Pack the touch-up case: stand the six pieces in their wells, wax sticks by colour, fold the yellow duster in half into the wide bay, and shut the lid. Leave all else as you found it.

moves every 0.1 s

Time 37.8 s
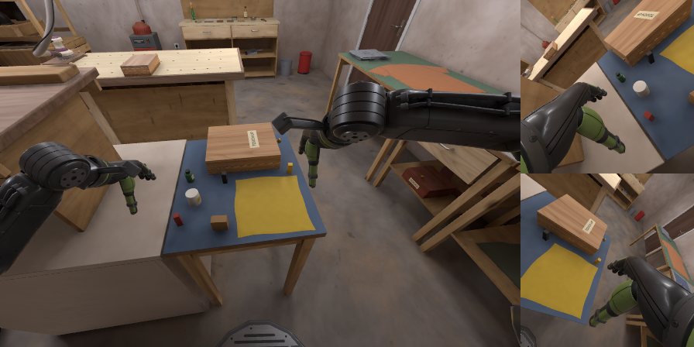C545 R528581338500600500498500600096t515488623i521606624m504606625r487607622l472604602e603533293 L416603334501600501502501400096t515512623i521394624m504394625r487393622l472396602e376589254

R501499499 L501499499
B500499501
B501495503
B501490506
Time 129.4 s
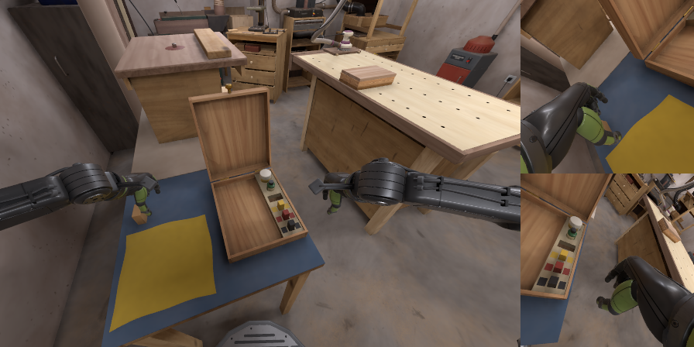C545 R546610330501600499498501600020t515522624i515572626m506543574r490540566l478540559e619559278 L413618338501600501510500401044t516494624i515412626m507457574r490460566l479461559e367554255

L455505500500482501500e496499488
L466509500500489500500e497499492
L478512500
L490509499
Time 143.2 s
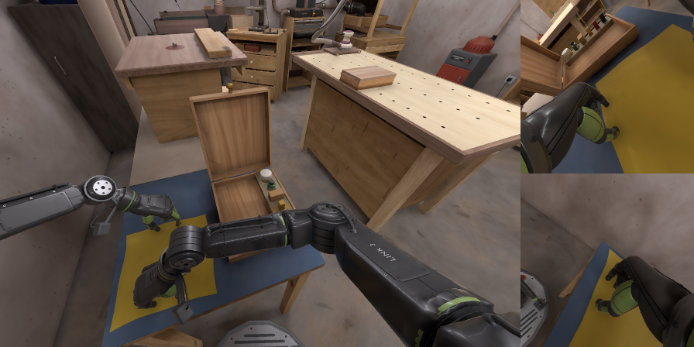C545 R439640278500600500405500469027t515518624i515577626m506543574r490540566l478540559e536592301 L423640330500600500405500469029t515484624i515424626m507457574r490460566l478461559e371562263

R501505500e500511493 L501506499t500493500i500507499m500500499r500500498l501500499
R501504500e499507496 Lt500499500i500499500m499500500r500499500l501500500
Lt500497500i500502500
Lt501493499i501507499m500500498r500500498l500499499
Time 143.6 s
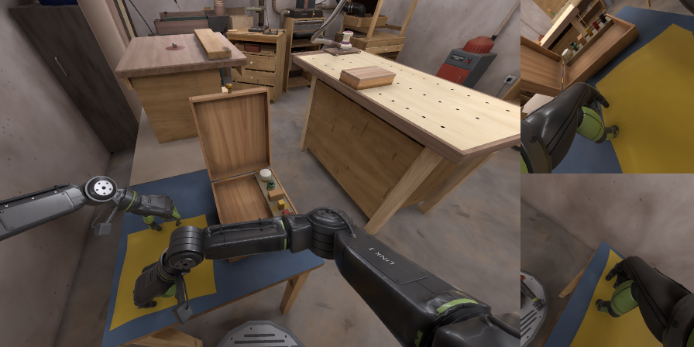C545 R439640279500600500405500469027t515517624i515576625m506543574r490540566l478540559e535595300 L423640330500600500405500469026t515482624i515426625m506457574r490459566l479461559e371563264

Lt500494500i500506500m500500497r500500497l500500497
Rt500506500i500495500 L499505498i500506500
Lt501487498i501513498m500500497r500500497l500500498
Ri500495500 Lt502476494i503523494m500500497r500500497l500499498
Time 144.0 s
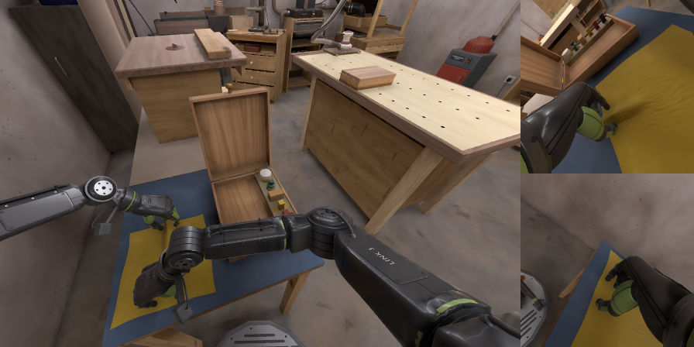C545 R438640279500600500405500469025t515518625i515574626m506543574r490540566l478540559e535595300 L423640330500600500405500469017t515477624i515432625m506457570r490460563l479461556e371563264

Rt500506500i500494500 Lt503473491i504526491m500500497l501499498
Ri500494500 Lt502479493i503519493m500500497r500500497l501499498
Rt500505500i500494500 Lm500500497l500499498
R503504500t500505500i500493500 Lt502485495i502513495m500500497r500499497l500500498
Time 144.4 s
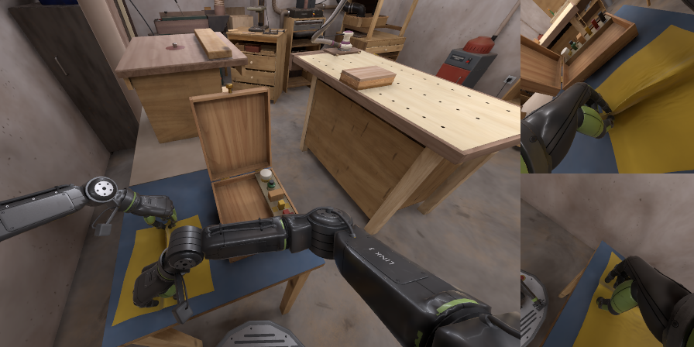C545 R439640279500600500405500469019t515522625i515570626m506543574r490540566l478540559e535595300 L423641330500600500405500469000t516462621i518447621m506457566r490459559l479459553e371563264

Rt500506500i500492500 Lt501484494i502514494l500499498
Rt500506500i501492500 Lt502483494i502516494m500499498
Rt500506499i501490499 Lt501482493i502517493r499499499
Rt500506500i501489499 Lt502481493i503518492r499499499
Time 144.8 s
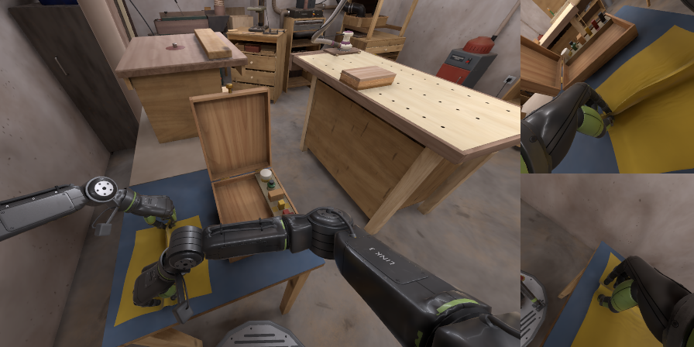C545 R438640279499600500405499469010t515528624i515564626m506543574r490540566l478540559e535595300 L423641330500600500405500469000t516462622i517448622m506456563r490458557l479458551e371563264

Ri501490499 Lt502480492i503518491m500499499
Rt500504500i501491499 Lt502479492r500499499l500500499
Rt500506499i501492499 Li503519491
Rt500506500i501493500
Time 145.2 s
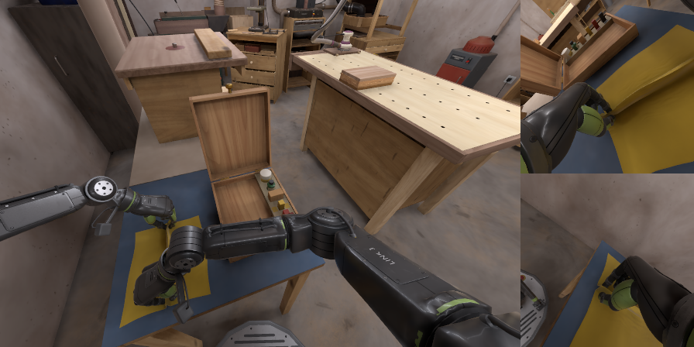C545 R439640279500600500405500469001t515533624i516555626m506543574r490540566l478540559e535595300 L423641330500600500405500469000t517461622i519447623m506455562r490457556l478458551e371563264

Ri501494499 Lt501479491i502520490
Rt500505500i501494498
Rt501506498i501494498
Rt502518494i503483493m500500497r500500498l501500499
Rt503529488i505473486r500500497l501500497
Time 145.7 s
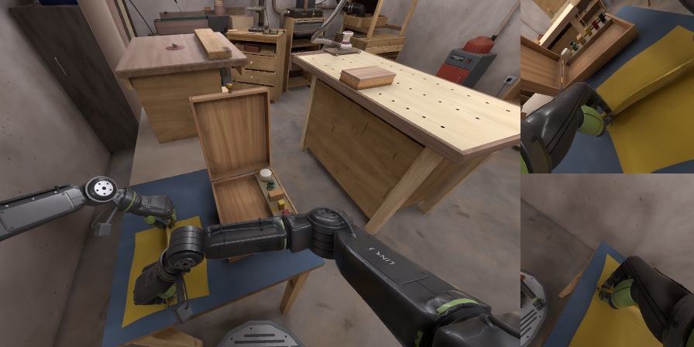C545 R439640279500600500405500469000t515535625i517550625m506543574r490540565l478540559e535595300 L423641330500600500405500469000t516461622i517447623m506455562r490457556l478458551e371563264

Rt504532487i506471484m500500497
Rm500500497r500500497
Rm500500497r500500497l501500498
Rm500500497l501501498
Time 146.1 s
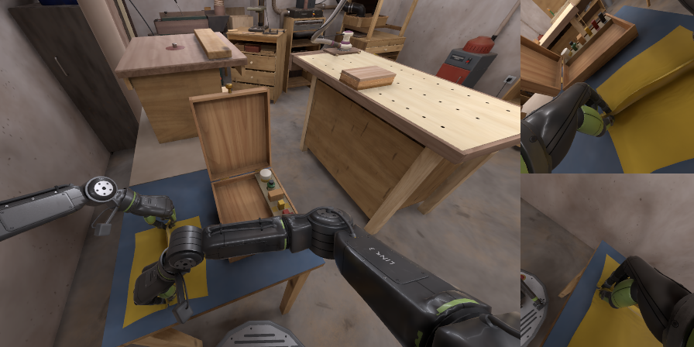C545 R439640279500600500405500469000t515536625i517550625m506543570r490540562l479540556e535595300 L423641330500600500405500469000t516461622i517447623m506455562r490457556l478458551e371563264

Rm500500497r500500497l500501498
R501503500m500500497l500500498 L500502499
R502493500m500500497r500501497l500500498 L501492500
R502480500m500500497l500501498 L501480501
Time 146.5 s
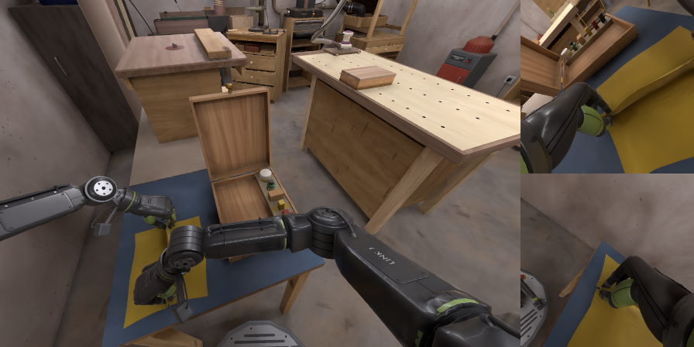C545 R439639279501600500405501469000t515537625i517550625m506543566r491540559l479540553e535594300 L423640330500600500405500469000t516461622i517447623m506455562r490457556l478458551e371562263

R503468500 L503467501t502478491i504521490
R504462500m500501498r499501499l500501499 L504462499
R504460500l500501499e497471514 L504460500
R503461500m500501499r499501499e496460517 L504460500t502477490i504522489
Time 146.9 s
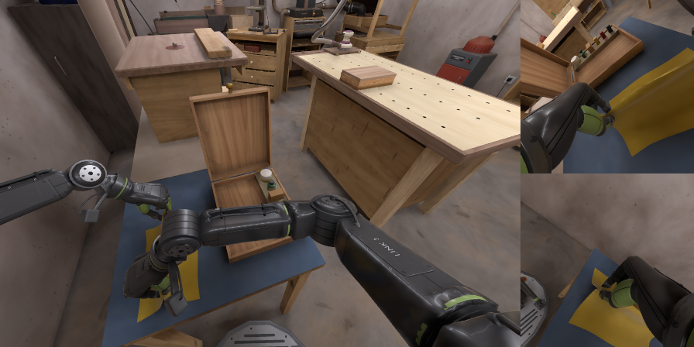C545 R440624279500600500405500469000t515537625i517550625m506544563r490541557l478542551e535586304 L424625330500600500405500469000t516461623i517447624m506455562r490457556l478458551e370558260

R502461501r500501499e497457516 L503460501
R503461502r500502499e500459513 L503461502
R507462503e503458511 L507463503
R512465506e509455510 L512464506
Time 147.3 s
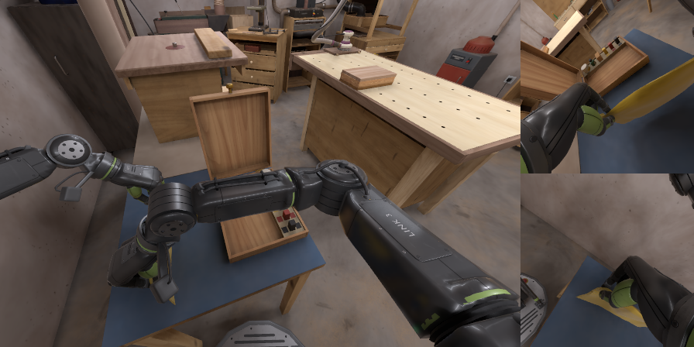C545 R442608280500600500405500469000t515537625i517550625m506545563r490543556l478542551e536568310 L426609331500600500405500469000t516461623i517447624m506455562r490457556l478458551e370554260

R519470511500500498500e514457508 L520469510501500500500
R525476516499499496500e520467506 L526475515503499498500
R531483520499499495500e522481504 L531484518504500496500
R534489522499499493500e524490503 L534490520505500495500e511498521
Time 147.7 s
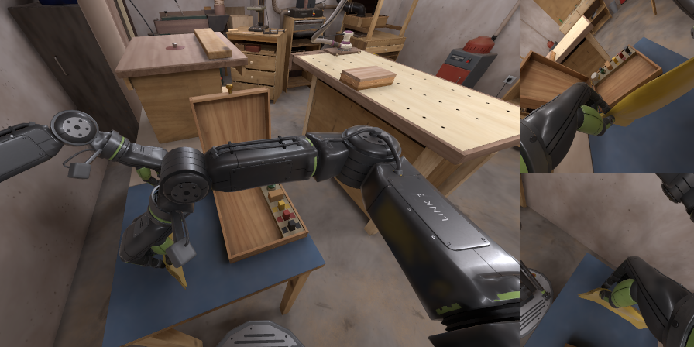C545 R452598287505600500405504468000t515537625i517550625m506545563r490543556l478542551e545554313 L436598337503600503405504469000t516461623i517447624m506455562r490457556l478458551e373551267

R535495522499499493500 L535495521506500495500e512499522
R535498522499499493500 L535498521506500495500e514500523
R536500522499499493500 L536501521505501495500i504523489
R536500522499499493500 L536500521505501496500
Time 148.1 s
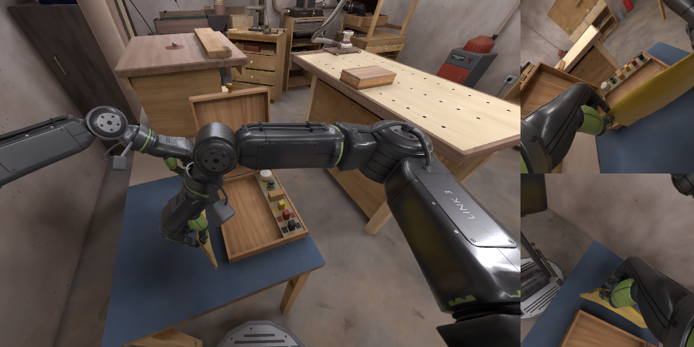C545 R467597297515599498407514467000t515537625i517550625m506545563r490543556l478542551e556552314 L451597347510599510406513470000t516462623i517447624m506455562r490457556l478458551e378551277

R536500522499499493500 L536500521505500496500t502476489
R536501522499499494500 L536501521505500495500t503475489
R535501523499500494500 L536501521505500495500i505523488
R536500523499500493500 L536501521505500496500t503474489e522504522
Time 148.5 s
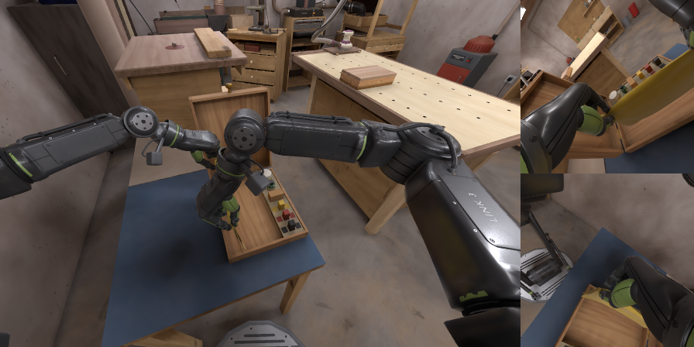C545 R482597307524597497409521465000t515537625i517550625m506545563r490543556l478542551e566553312 L466598357517597517407521471000t516462623i517448624m506455562r490457556l478458551e387554287

R536500522499499493500 L535500521506500496500e523503521
R536500522499499493500 L535500521506500496500
R535501522499499493500 L535501520505500495500i505524488
R534501521500499493500 L534501519505500495500
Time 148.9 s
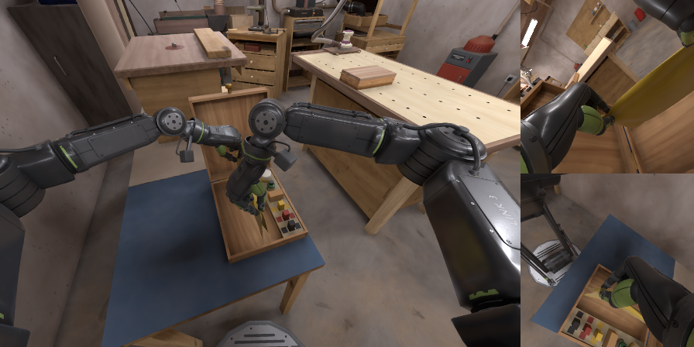C545 R497598317534594495412530464000t515537625i517550625m506545563r490543556l478542551e573552311 L481599367523594524408529473000t515462624i517448624m506455562r490457556l478458551e397556296

R523501513 L523501512504500497500
R509500504 Lt503473488
R500499499500500499500 L500498499i505524487
hold
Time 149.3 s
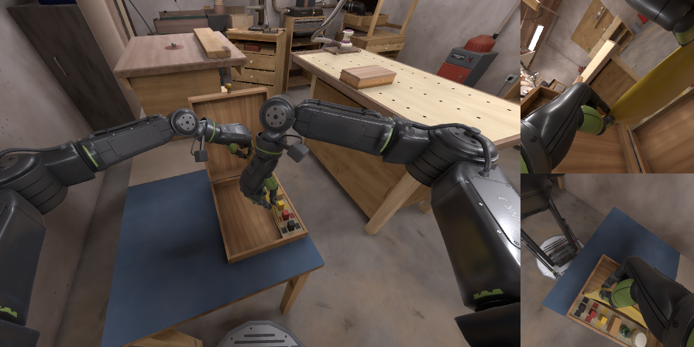C545 R503598320537593496413533463000t515537625i517550625m506545563r490543556l478542551e575552310 L487599370525593527409532474000t515462624i517448625m506455562r490457556l478458551e401558299

hold
hold
hold
hold
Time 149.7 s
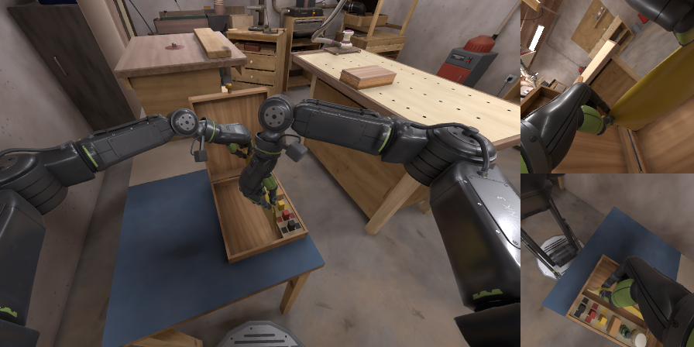C545 R503598320538593495413533463000t515537625i517550625m506545563r490543556l478542551e575552310 L487599370525593527409532474000t515462624i517448625m506455562r490457556l478458551e401558299

R511504505500500499500 L511503505501500499500
R519509511500499497500 L519509510502500497500
R516517509500499497500 L516517508502500498500e515514507
R506522503500500498500 L505522503502500498500e506516501
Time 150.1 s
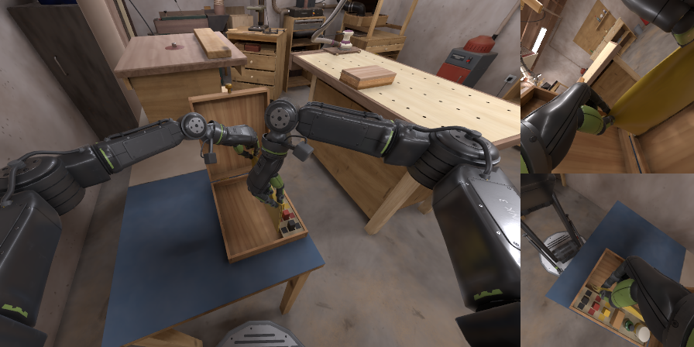C545 R508602324540591496415536463000t515537625i517550625m506545563r490543556l478542551e577554309 L492603374528592528410535475000t515462624i517448625m506455562r490457556l478458551e406562301

R496524497501500498500 L496524497501501498500e499519496
R490523495501499497500 L490523495501501498500e495520493
R487523494501499497500 L487523494501501497500e493521491
R487522494501499498500 L486522493501500497500e493521491
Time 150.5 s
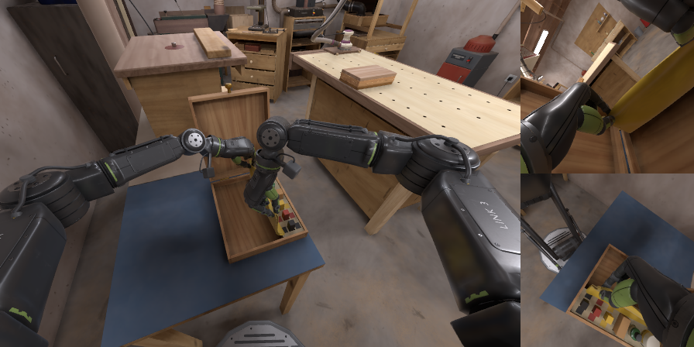C545 R506611323543590496416539462000t515537625i517550625m506545563r490543556l478542551e573558310 L490612373530591529410538476000t515462624i517448625m506455562r490457556l478458551e404570298

R486522494502500498500 L486521493501500498500
R486521494501500498500 L486520493501501498500
R484520493501499498500 L484520493501501498500
R483519493 L483519493501500498500
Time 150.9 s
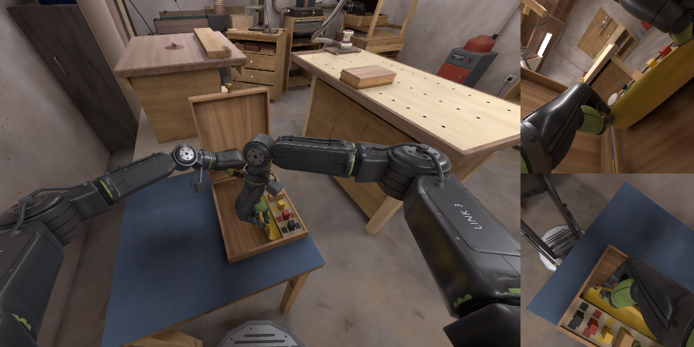C545 R499622321547588498418543462000t515537625i517550625m506545563r490543556l478542551e566563312 L483623370534589530412542478000t515462624i517448625m506455562r490457556l478458551e400578293

R482517492501500499500 L482517492501500498500
R482515492501500499500 L482515492
R482512492 L482512492
R482509492500500501500 L482508492499500501500
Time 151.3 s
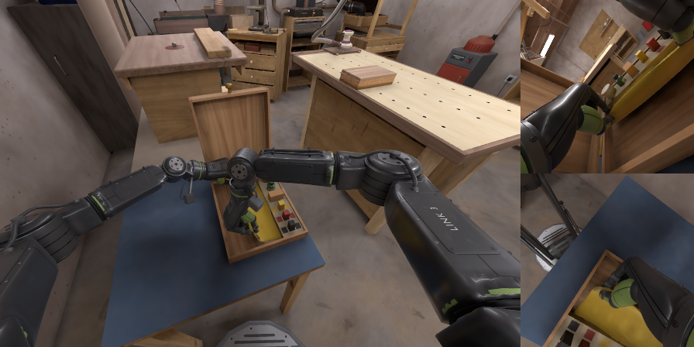C545 R491629318548587499419545462000t515537625i517550625m506545563r490543556l478542551e558567312 L475630368536588531413543478000t515462624i517448625m506455562r490457556l478458551e396584287

R482506492499500502500 L482506492499500502500
R484505493499500503500 L484504493499500502500e492497495
R491502496 L491502496
R498500498
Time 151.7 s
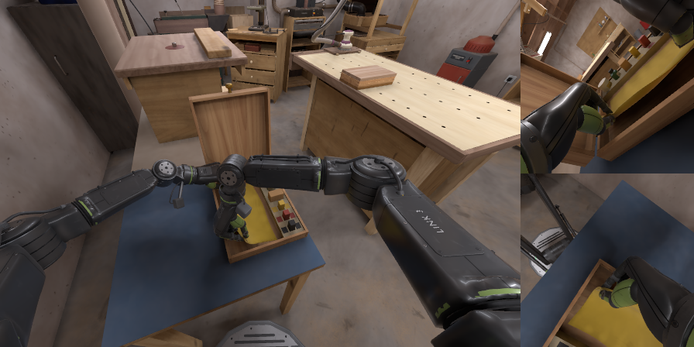C545 R484632315546589498418542462000t515537625i517550625m506545563r490543556l478542551e553569312 L468633365534589530412541478000t515462624i517448625m506455562r490457556l478458551e393583285

R501499499 L501499499
hold
Lt503474488
Rt503521491i504480490m500500502r500499502l500499501 Lt502482492i503516492m500500502r500501502l500501501
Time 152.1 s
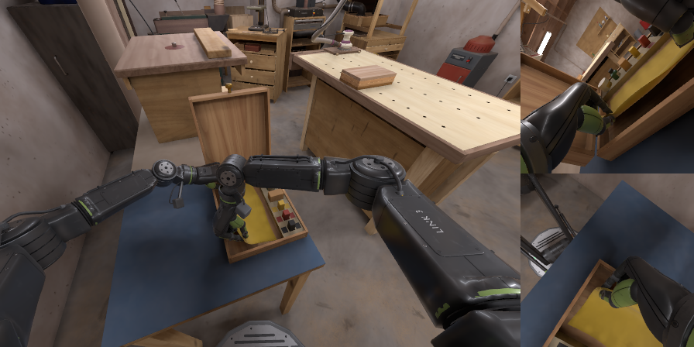C545 R484632315546589498417542462000t515537625i517551625m506545563r490543556l478542551e553569312 L468633365534589530412541477000t516462624i517448625m506455562r490457556l478458551e393583285

R500498499t501504497i500501498m500499507r500499504l501498505 L500498499t500499498i500499498m500501507r500501504l501501503
R500497499t500491500i498515500m500499507r500496507 L500497499t499511501i498487501m500501507r500502508l501502507
R500497499t500488501i498517500m500500506r500498507l500499504 L500497498t498513501i496485501m500502508l501501505
R500497498t500487501i498516500m500500502r500499505 L500497498t499513502i497486502l500501503
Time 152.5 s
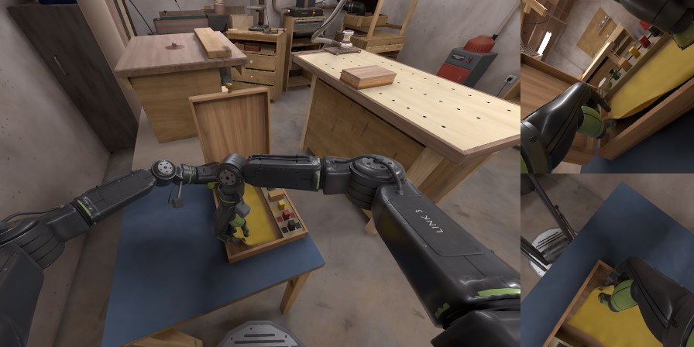C545 R484631315546589498417542462010t515529625i515565625m507544571r490540563l478540556e553569312 L467632365534589530412541477010t515471624i515435625m506457571r490460564l479461557e392583284

R499497498t500495500i499506500m500500502r500501503l500500502 L499496498t500505500i499494500m500501503r500500502l500500502
R499496498i500501500m500500502r500500502 L499495498i500499500m500499502r500500502
R499494498l500500502e497494501 L498494498l500500502
R498490497i500499500m500500502l500500501 L496491497
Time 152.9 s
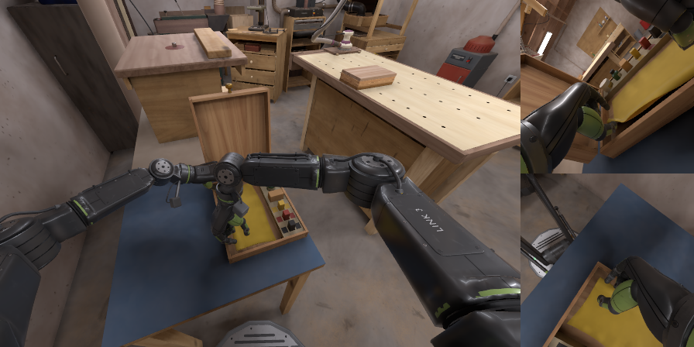C545 R483630315546589498417542462015t515526624i515568625m507544573r490540566l478540558e552568312 L466631365534589530412541477015t515474624i515432625m506456574r490460566l478461559e391583284

R499485496500501501500 L492485496
R509475495501503503500l501499501 L485476495
R523466495502504505500 L479467495500499500500
R534463495502506508500 L477462495499498500500
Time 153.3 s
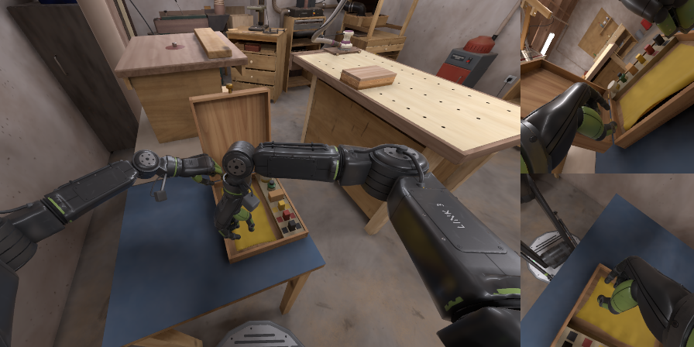C545 R489619313541591498414538467015t515526624i515568625m507544574r490540566l479539559e560563312 L459620363534589530412541477015t515474624i515432625m506456574r490460566l478461559e386578281

R541465496502507509500 L477461495498496499500e483479489
R544467496501507509500 L475458496495490496500e481477485
R544468496501507508500e556488481 L472457497492484493500e481477482
R544468496501507508500e554488477 L470455497492482492500e482478479
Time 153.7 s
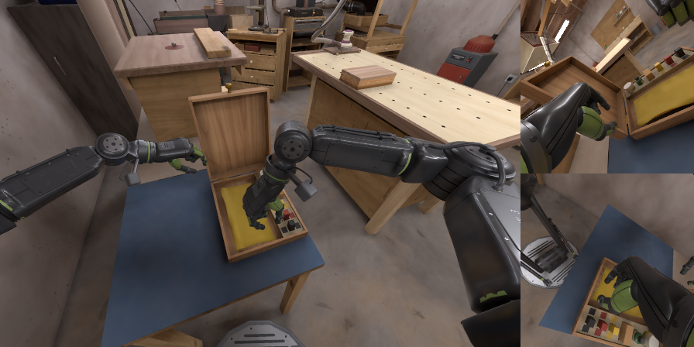C545 R506604312528596497406526477015t515526624i515568625m507544574r490540566l479539559e584558307 L447602361535589529421545458015t515474624i515432625m506456574r490460566l478461559e377568274

R544468497502506508500e552490472 L470454497492483492500e484478479
R544468497502506508500e549492468 L472455497492484492500e487480481
R544468497501506508500 L473455498493485493500e490479485
R545468497501506508500 L473454500493484493500
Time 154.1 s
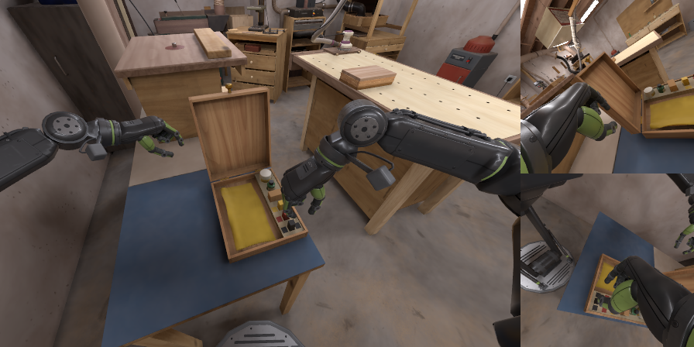C545 R524591311515599498402514487015t515526624i515568625m507544574r490540566l479539559e606554293 L434582361539588528439547437015t515474624i515432625m506456574r490460566l478461559e371558265

R545469497502507508500 L474452502492483493500
R543469496502507508500 L478451504491482492500
R541471497501506508500 L481450507491481491500
R533477498501504506500 L487450512490479491500
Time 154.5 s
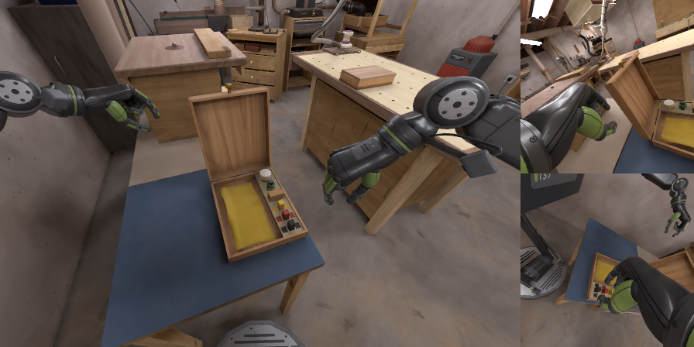C545 R542578310502600500400502496015t515526624i515568625m507544574r490540566l479539559e621553275 L425561364542586527464544417015t515474624i515432625m506456574r490460566l478461559e370551262

R523485498501503504500 L493450517489477490500
R512492499 L502453522489476490500e513473522
L510457526489476489500
L519461530489476489500
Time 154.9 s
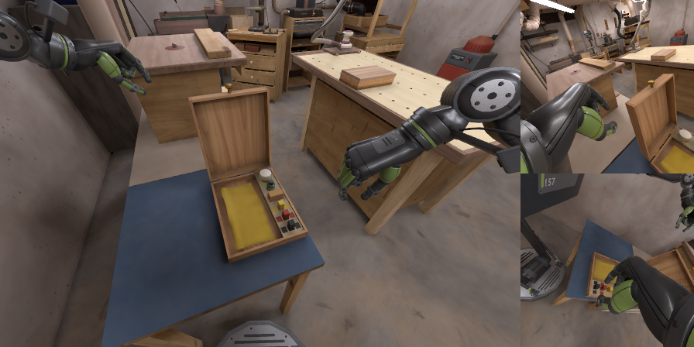C545 R546576310500600501400500498015t515526624i515568625m507544574r490540566l479539559e624552269 L427542374546584528501531405015t515474624i515432625m506456574r490460566l478461559e375541271

L526468532489476490500
L533475532489474489500
R501499498 L538485530489474489500
L539497525491479491500e540479530
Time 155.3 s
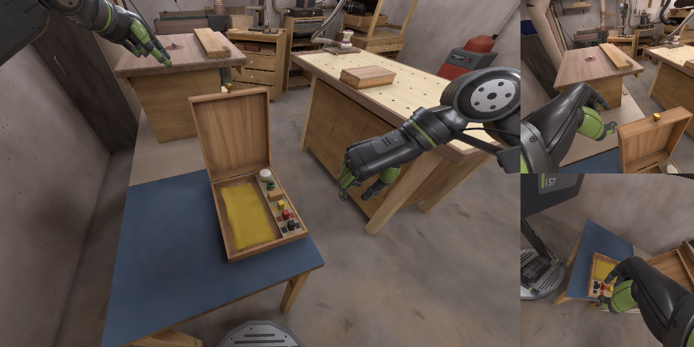C545 R546576309500600501400500498015t515526624i515568625m507544574r490540566l479539559e624552268 L441534387549581531539511409015t515474624i515432625m506456574r490460566l478461559e390529286

L537507521494485494500
L533515516497492497500
L530522511
L527525508
